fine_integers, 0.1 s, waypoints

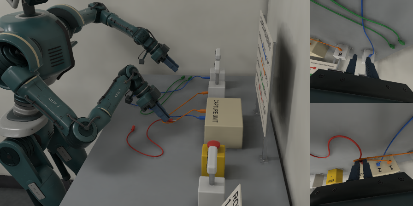R 497 -8 918, 63 -5 -78, 10 99 1, 10. L 487 386 967, 72 -1 -69, 1 100 0, 26. Base. Camera 704 -1265 1587, -17 89 -43, 98 17 -5
49651,-788,91821,1305,24561,-297,1042,48659,38647,96666,46,23365,-70,2592,0,0,0

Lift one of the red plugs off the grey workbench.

51853,-3032,89619,4259,24288,-1415,0,48675,38574,96652,49,23364,-70,2593,-27,-45,0
